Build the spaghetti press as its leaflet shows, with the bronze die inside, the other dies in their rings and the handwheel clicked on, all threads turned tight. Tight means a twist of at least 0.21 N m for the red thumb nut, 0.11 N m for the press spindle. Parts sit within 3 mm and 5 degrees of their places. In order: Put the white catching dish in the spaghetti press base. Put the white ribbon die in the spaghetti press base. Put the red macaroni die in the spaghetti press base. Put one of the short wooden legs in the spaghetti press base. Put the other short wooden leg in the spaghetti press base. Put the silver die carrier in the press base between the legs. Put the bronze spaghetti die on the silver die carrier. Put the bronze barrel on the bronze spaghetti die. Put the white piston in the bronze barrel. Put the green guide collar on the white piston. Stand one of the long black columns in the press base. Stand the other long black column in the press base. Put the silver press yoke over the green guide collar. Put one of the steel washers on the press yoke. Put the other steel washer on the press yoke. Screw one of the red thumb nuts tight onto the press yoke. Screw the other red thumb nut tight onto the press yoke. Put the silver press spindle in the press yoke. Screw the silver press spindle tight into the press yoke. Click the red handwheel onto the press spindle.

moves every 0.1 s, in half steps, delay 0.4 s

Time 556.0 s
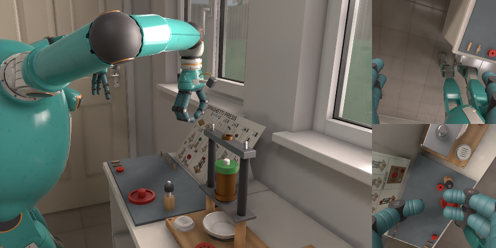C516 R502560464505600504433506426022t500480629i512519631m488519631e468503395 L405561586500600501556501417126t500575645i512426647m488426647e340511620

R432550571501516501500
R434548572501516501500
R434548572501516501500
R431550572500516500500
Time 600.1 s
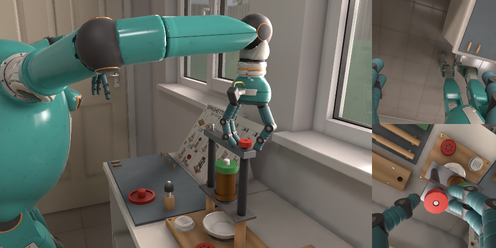C516 R533556408500600500410500543037t500473646i512527647m488527647e463505387 L405561586500600501556501417126t500575645i512426647m488426647e340511620

R500500500501390501500
R499500501500390500500
R497500503500390500500
R499500501503390500500
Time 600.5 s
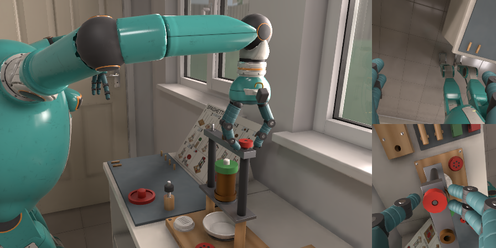C516 R533556408500600500406500465037t500473646i512527647m488527647e463505388 L405561586500600501556501417126t500575645i512426647m488426647e340511620

R499500501503390500500
R499500499500390500500
R499500499500390500500
R497500500500390500500
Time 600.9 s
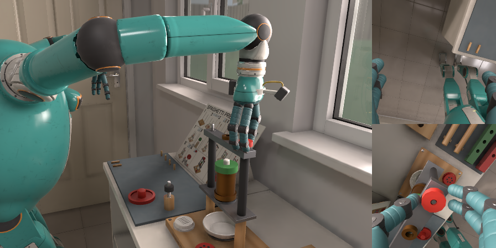C516 R533556408500600500461500408037t500473646i512527647m488527647e463505387 L405561586500600501556501417126t500575645i512426647m488426647e340511620

R497500500500390500500
R499500499501390501500
R499500499501390501500
R500500500503392500500
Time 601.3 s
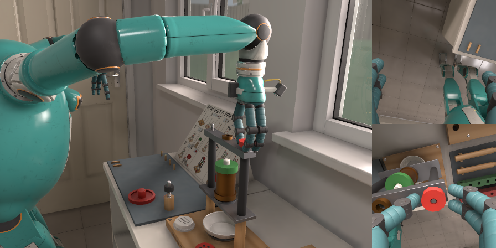C516 R533556408500600499549499413037t500473646i512527647m488527647e462505387 L405561586500600501556501417126t500575645i512426647m488426647e340511620

R500500497501390499500
R500500497500398500500
R499500499500436500500
R500500500500476500500
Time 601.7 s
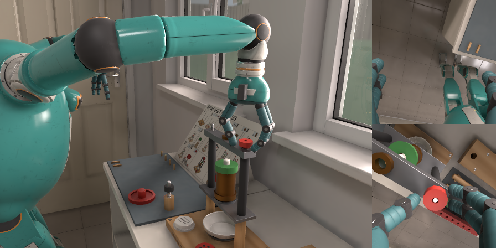C516 R533556408500600500594500466037t500473646i512527647m488527647e462505387 L405561586500600501556501417126t500575645i512426647m488426647e340511620

hold
hold
Rt500505500i500495500m500496500
Rt500506500i500494500m500495500
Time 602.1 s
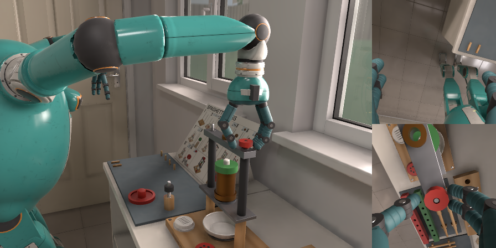C516 R533556408500600500599500514037t500473646i512527647m488527647e462505387 L405561586500600501556501417126t500575645i512426647m488426647e340511620

Rt500506500i500494500m500495500
Rt500506500i500499500m500495500
Rt500506500i500500499m500495500
Rt500501499m500495500
Rt500502499i500497499m500499500
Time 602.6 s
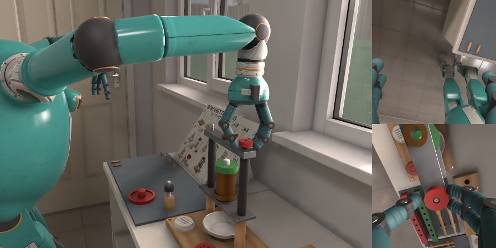C516 R533556408500600500599500514029t500477646i512524647m488523647e462505387 L405561586500600501556501417126t500575645i512426647m488426647e340511620

Rt500513495i500488497m500491497
Rt500523490i500480494m500484494
Rt500526487i500478492m500481492
R500500500500508500500
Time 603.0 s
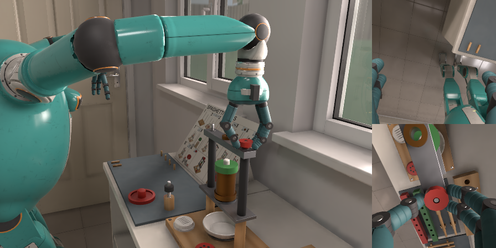C516 R533556408500600500599500514022t500482645i512523647m488519647e462505387 L405561586500600501556501417126t500575645i512426647m488426647e340511620

R500500500500546500500
R501500501500586500500t500524488
R501500501500606500500
R501500501500612500500t500526487i500478492m500481492e503494503
R503500500499614501500t500528485i500476491m500479491
R504500499497614500500
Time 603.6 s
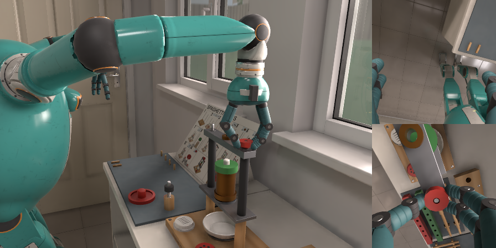C516 R532556408500600500598500482020t500483645i512522646m488518646e462505387 L405561586500600501556501417126t500575645i512426647m488426647e340511620

R504500499499612499500
R504500499499612499500
R504500496500612500500
R504500496500614500500
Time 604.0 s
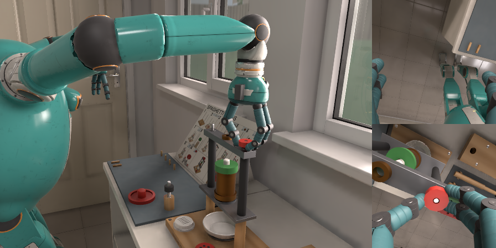C516 R532556409500600500553500415020t500482645i512521646m488517646e462505387 L405561586500600501556501417126t500575645i512426647m488426647e340511620

R505500493497614500500
R505500493497614500500
R503500492497612500500
R503500492500612500500
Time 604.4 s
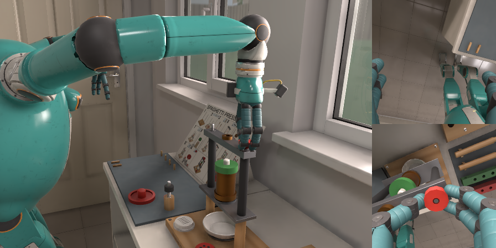C516 R533556409500600501484501401020t500482645i512521646m488517646e463505387 L405561586500600501556500417126t500575645i512426647m488426647e340511620

R500500492500612500500
R500500492497614500500
R499500490497612500500
R497500491499614501500
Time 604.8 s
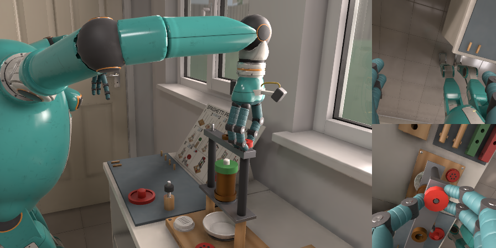C516 R534556409500600500417500444020t500482645i512521646m488518646e463505388 L405561586500600501556500417126t500575645i512426647m488426647e340511620

R497500491499614501500
R495500491499614501500
R493500493499614501500
R495500494499612501500
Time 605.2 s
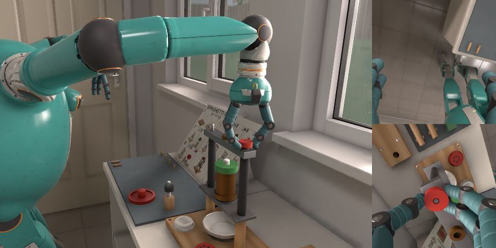C516 R534556409501600500403501524020t500483645i512521646m488518646e463505387 L406561586500600501556501417126t500575645i512426647m488426647e340511620

R493500495499612501500
R493500495499612499500
R493500498499612499500e494490497
R493500498499612501500
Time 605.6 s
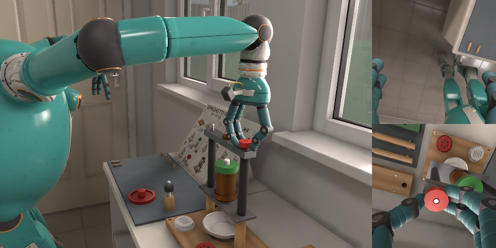C516 R534556408500600500453500588020t500483645i512521646m488518646e463505387 L406561586500600501556501417126t500575645i512426647m488426647e340511620

R494500500499612501500
R494500500499606501500
R497500500500568500500
R497500500
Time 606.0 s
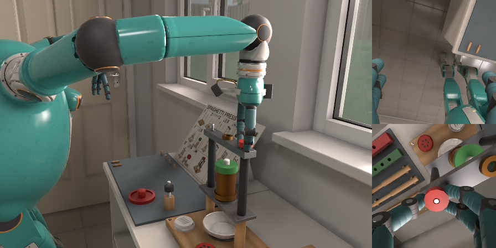C516 R533556407501600500532500595020t500483645i512521646m488518646e462504387 L405561586500600501556501417126t500575645i512426647m488426647e340511620

hold
R497500500499500501500
hold
Rt500522490i500482494m500484493
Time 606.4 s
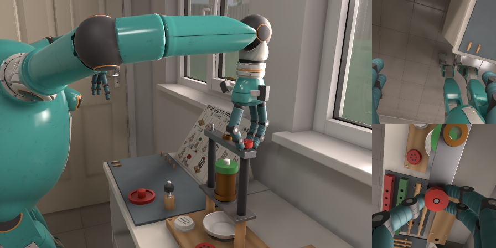C516 R533556407500600501580500560020t500483645i512521646m488518646e462504387 L405561586500600501556501417126t500575645i512426647m488426647e340511620

Rt500508497i500494498m500494498
R499500501500494500500t500499500i500501500m500501500
R500500500500484500500t500498500i500502500m500502500
R500502500499470501500t500497500i500502500m500503500
R500502500499438501500t500496500i500503500m500504500
R500502500500406500500t500493500i500505500m500506500
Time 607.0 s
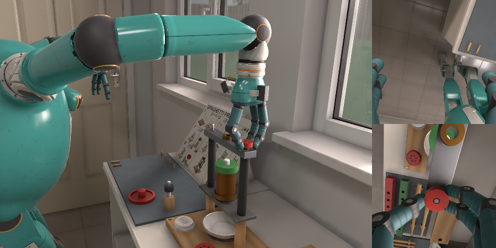C516 R533556407500600500580500560022t500482645i512523646m488519646e462504387 L405561586500600501556501417126t500575645i512426647m488426647e340511620

R500502500500390500500t500494500i500506500m500506500
R500500500500388500500i500506500m500504500
R503502500500388500500t500498500m500501500
R503502500500388500500i500502501
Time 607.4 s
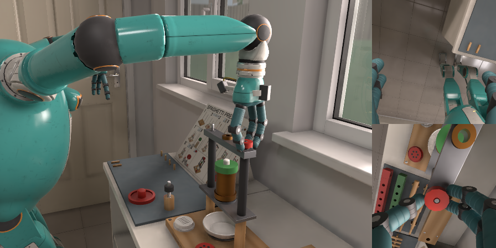C516 R533556407500600500556500583029t500478645i512525646m488523646e462504387 L405561586500600501556501417126t500575645i512426647m488426647e340511620

R501502501500388500500i500498500
R501502501500388500500i500497501
R501502499500388500500i500497500
R503500500500386500500i500497500e503498503
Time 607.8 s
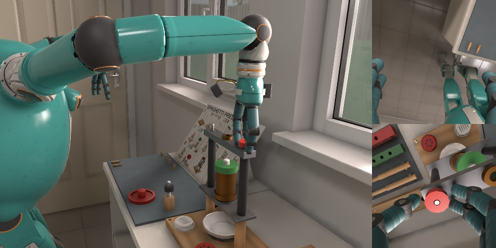C516 R533556407500600500477500597039t500473645i512531646m488527646e462505387 L405561586500600501556501417126t500575645i512426647m488426647e340511620

R501500501500386500500i500497500
R500500503500388500500i500498500m500500501
R499500501500388500500m500500501
R499502501500388500500
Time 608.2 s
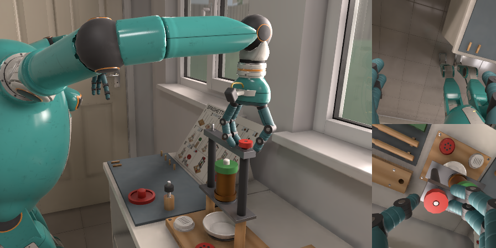C516 R534556407500600500408500540038t500473645i512528647m488526646e463505387 L405561586500600501556501417126t500575645i512426647m488426647e340511620

R500500503501388501500
R500500503501388501500
R499500501501388499500
R497500500501388499500
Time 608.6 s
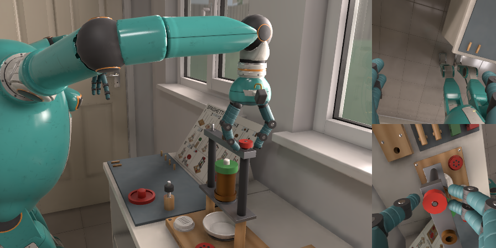C516 R533556408500600500405500468037t500473645i512527647m488526647e463505387 L405561586500600501556501417126t500575645i512426647m488426647e340511620

R499498499500386500500
R499500501500388500500
R497502500501388501500e494492500
R496502498501388501500t500501500
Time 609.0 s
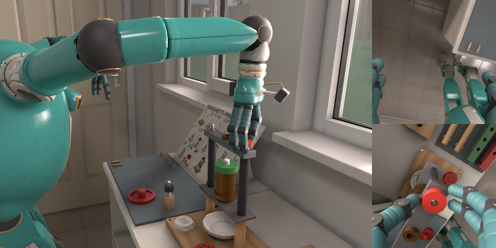C516 R533556408500600500469500405037t500472645i512527647m488526647e463505387 L405561586500600501556501417126t500575645i512426647m488426647e340511620

R499502499500388500500
R499502499500388500500
R500502497500388500500
R499502496500396500500
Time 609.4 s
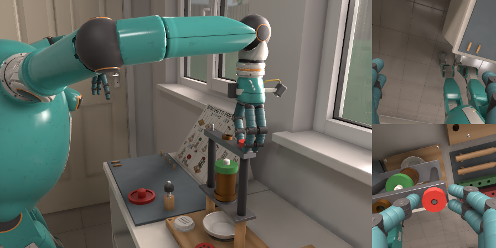C516 R533556408500600500539500408037t500472645i512527647m488526647e462504387 L405561586500600501556501417126t500575645i512426647m488426647e340511620

R499500499500434500500
hold
R500500500500496500500
hold
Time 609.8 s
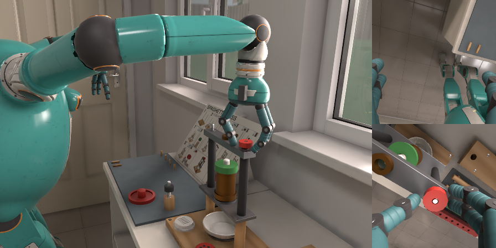C516 R533556408500600500594500466037t500473645i512527647m488526647e462504387 L405561586500600501556501417126t500575645i512426647m488426647e340511620

hold
Rt500504500i500496500m500495499
Rt500505500i500495500m500494499
Ri500495500m500494500
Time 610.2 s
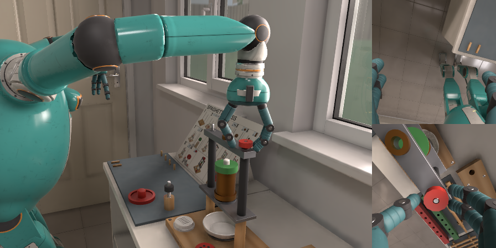C516 R533556408500600500599500486037t500473645i512527647m488526647e462504387 L405561586500600501556501417126t500575645i512426647m488426647e340511620

Rt500505500i500495500m500494500
Rt500505500i500501500m500494500
Ri500501500m500493499
Rt500499500m500492499
R500500503t500506498i500494498m500492497
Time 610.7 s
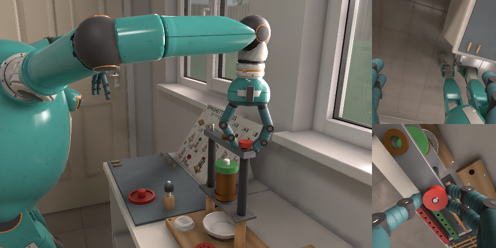C516 R533556408500600500599500485027t500479645i512523647m488523648e462504387 L405561586500600501556501417126t500575645i512426647m488426647e340511620

Rt500517493i500485495m500484494
Rt500527487i500477492m500476490
R500498503500506500500t500529485i500477491m500474489
R498498504500542500500
R500498506500582500500t500527486m500476490
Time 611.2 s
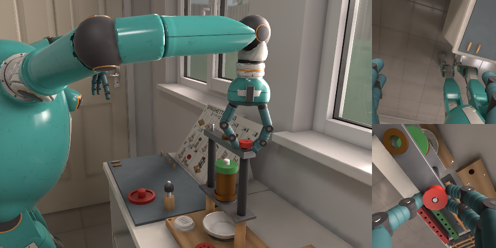C516 R533556407500600499599500485024t500480645i512522646m488522648e462504387 L405561586500600501556501417126t500575645i512426647m488426647e340511620

R503498506501602499500i500477491
R505498509501608499500
R509500513501612499500m500488494
R516500515503610497500m500499500
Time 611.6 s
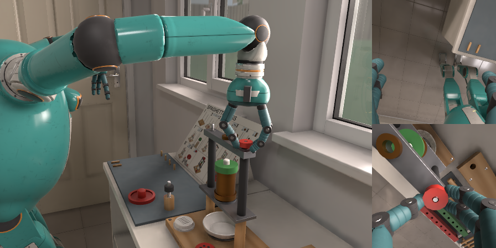C516 R532556407500600498586499450022t500482645i512526648m488515646e462504387 L405561586500600501556501417126t500575645i512426647m488426647e340511620

R525500515503610494500
R532498514502612493500t500522488i500479492
R533498513500610492500t500518490
R538498509500612492500
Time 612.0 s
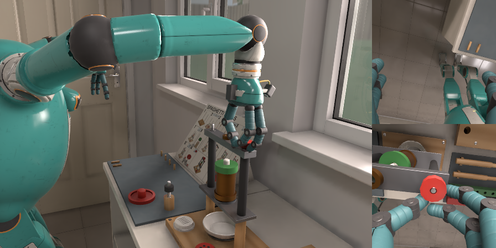C516 R529557406497600498535499406005t500487643i512519646m488498638e461504386 L404561586501600501556500417126t500575645i512426647m488426647e340511620

R540498499500612492500t500514491
R540496490499612493500t500517491i500479492m500493498
R537496482497610494500
R534498474497610494500t500516490i500477491
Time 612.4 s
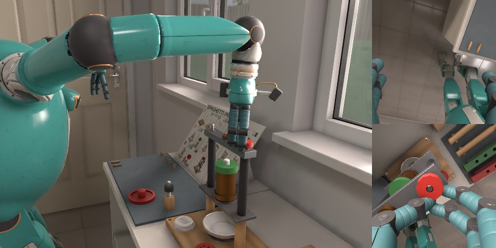C516 R529557410497600499450498413000t500495641i512516645m488501640e462505387 L404561587501600501556500417126t500575645i512426647m488426647e340511620

R528498469496612496500t500517489i500475490m500491497
R521498464496612496500
R516498461494612497500
R510500458494612497500
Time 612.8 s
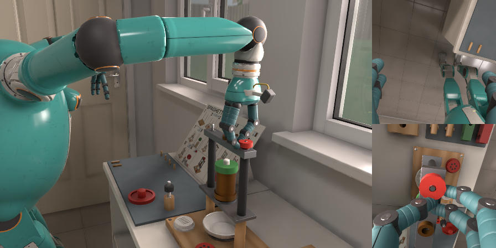C516 R532557413498600501404499473000t500497641i512517646m488501641e463505388 L405561587500600500556500417126t500575645i512426647m488426647e340511620

R504502458496614498500t500519488i500469487
R497502456496616498500i500463485e488484492
R493502457497622497500
R490504457499636496500
